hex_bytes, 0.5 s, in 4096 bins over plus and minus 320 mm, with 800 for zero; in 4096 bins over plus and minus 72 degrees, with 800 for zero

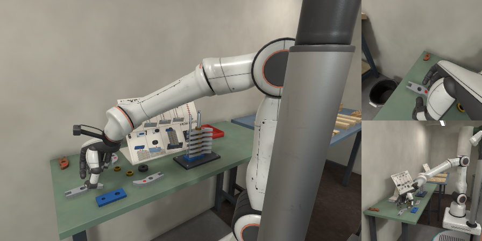R -316 409 577, -23 94 -24, -61 5 79, 26, tips 24 33 155, 24 99 156, 9 62 105, -14 57 94, -30 55 84. Base. Camera 451, 1 30 95, 100 -2 0

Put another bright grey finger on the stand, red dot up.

7E58938F4800800800CF8800800800800800800800800800800800800800800800800800800
